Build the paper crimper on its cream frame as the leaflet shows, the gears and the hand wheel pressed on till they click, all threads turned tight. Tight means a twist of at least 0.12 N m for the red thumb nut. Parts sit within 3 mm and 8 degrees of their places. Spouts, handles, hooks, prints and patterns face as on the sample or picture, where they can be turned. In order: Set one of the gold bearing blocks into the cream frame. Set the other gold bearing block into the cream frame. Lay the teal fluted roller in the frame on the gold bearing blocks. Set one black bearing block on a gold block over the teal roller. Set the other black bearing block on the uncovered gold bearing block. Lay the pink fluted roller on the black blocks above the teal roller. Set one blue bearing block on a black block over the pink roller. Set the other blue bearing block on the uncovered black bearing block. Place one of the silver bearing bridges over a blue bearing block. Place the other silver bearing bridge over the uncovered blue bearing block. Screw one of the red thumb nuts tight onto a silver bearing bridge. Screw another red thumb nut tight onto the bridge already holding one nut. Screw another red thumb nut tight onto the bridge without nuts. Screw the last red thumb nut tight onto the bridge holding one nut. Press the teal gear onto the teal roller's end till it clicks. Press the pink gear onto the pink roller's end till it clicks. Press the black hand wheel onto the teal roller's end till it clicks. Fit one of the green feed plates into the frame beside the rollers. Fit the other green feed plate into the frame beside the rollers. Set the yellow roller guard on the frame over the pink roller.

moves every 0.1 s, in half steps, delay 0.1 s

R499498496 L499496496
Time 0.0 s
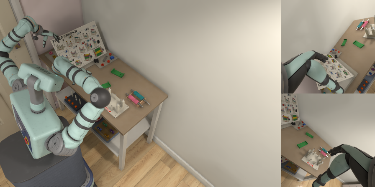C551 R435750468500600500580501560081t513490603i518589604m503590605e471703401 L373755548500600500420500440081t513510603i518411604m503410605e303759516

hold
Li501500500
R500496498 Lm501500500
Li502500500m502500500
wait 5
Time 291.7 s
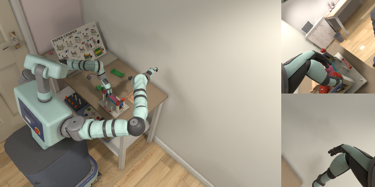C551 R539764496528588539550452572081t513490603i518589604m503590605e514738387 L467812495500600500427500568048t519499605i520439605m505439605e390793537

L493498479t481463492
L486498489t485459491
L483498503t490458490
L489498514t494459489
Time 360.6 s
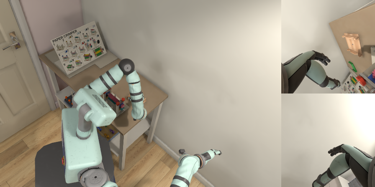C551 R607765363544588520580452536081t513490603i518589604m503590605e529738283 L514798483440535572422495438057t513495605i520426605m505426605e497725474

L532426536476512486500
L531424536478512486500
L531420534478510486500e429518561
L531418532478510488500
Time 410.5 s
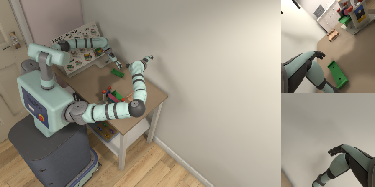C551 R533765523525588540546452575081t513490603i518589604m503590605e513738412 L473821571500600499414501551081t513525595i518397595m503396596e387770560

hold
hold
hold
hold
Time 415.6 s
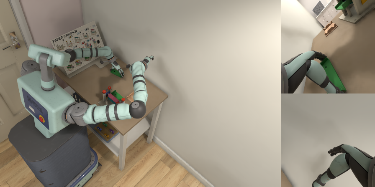C551 R534765522525588541546452575081t513490603i518589604m503590605e513738412 L480839568500600499413501550081t513519599i518406601m503406603e396780552

L500428462500508500500e487460518
L503424436500512500500
L505426420500514498500
L506432414498516498500
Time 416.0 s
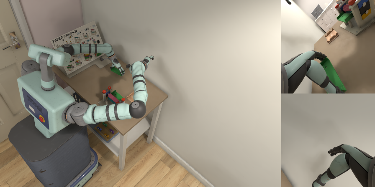C551 R533765522525588541546452575081t513490603i518589604m503590605e513738412 L481824558500600500417500555081t513519599i518406601m503406603e392771556

L505438410498518500500
L503442407498518500500
L502446405498516500500
L499450400498512500500e518466489
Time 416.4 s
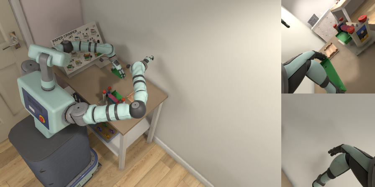C551 R534765522525588541546452575081t513490603i518589604m503590605e513738412 L483811538501600500425501566081t513519599i518406601m503406603e394764556

L495456400
L491462399498502500500
L483474396
L477482397500502500500
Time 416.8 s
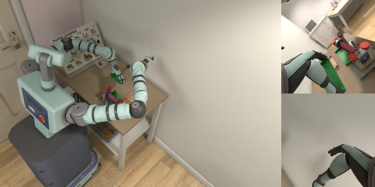C551 R534765522525588541546452575081t513490603i518589604m503590605e513738412 L482803516501600499427501569081t513519599i518406601m503406603e397756554

L470494400e514472486
L464506401
L455520405t498487504i499512504m501506501
L450532412
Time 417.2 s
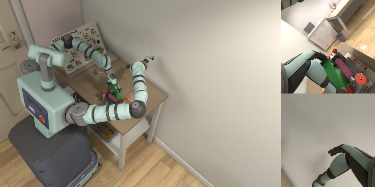C551 R534765522525588541546452575081t513490603i518589604m503590605e513738412 L476804493501600500428501569081t513519599i518406601m503406603e400750550

L455542432500500502500
L465550454
L485550481
L501546504
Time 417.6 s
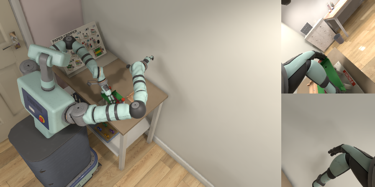C551 R534765522525588541546452575081t513490603i518589604m503590605e513738412 L468813480500600500428500569081t512519599i518405601m504406603e403751548

L503526509
Lt500487504
hold
hold
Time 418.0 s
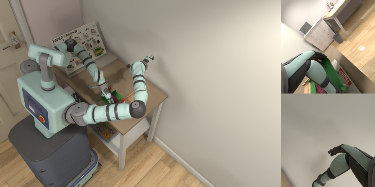C551 R534765522525588541546452575081t513490603i518589604m503590605e513738412 L469819481500600500428500569081t512519599i518405601m504406603e403756549

L498500500
L500502500498498498500
L500504500
L498506500
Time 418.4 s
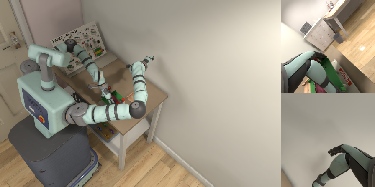C551 R534765522525588541546452575081t513490603i518589604m503590605e513738412 L469820481501600499427501568081t512518599i518405601m504406603e403757549

L498506498500500498500
L496506497t501488504m500507501
L496506499
L498506500
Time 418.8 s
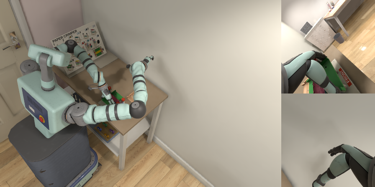C551 R534765522525588541546452575081t513490603i518589604m503590605e513738412 L469822481501600499427502568081t513518599i518405601m504406603e403759549

L498506500
L496506499
L496504499
hold
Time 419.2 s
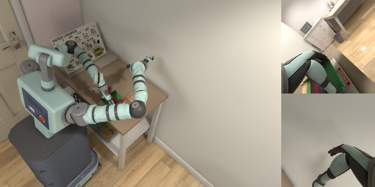C551 R534765522525588541546452575081t513490603i518589604m503590605e513738412 L469824481501600499427502568081t514519599i518405601m503406603e404760548

hold
Lt499490503i499509503m500505501
Lt500497501i500503501m500502500
Lt500501500i500499500m500499500
Lt500502499i500499499m500499499
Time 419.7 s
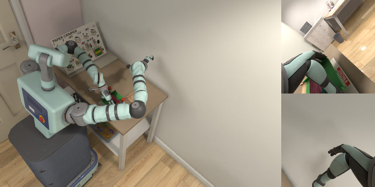C551 R534765522525588541546452575081t513490603i518589604m503590605e513738412 L469824481501600499427502568081t514518599i518405601m503406603e404760548

Lt499502499i500499499m500498499
Lt499502498i500499498m500498498
Lt500504497i500494496m500495497
Lt501504497i500495497m500495497
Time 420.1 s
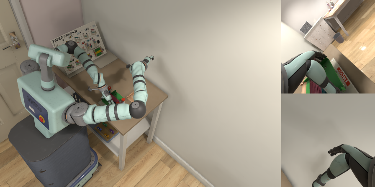C551 R534765522525588541546452575081t513490603i518589604m503590605e513738412 L469824481501600499427502568081t513522597i518403599m503403601e404760548

Lt500502498i500497498
Lt499498501
Li500501500
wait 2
L493480495
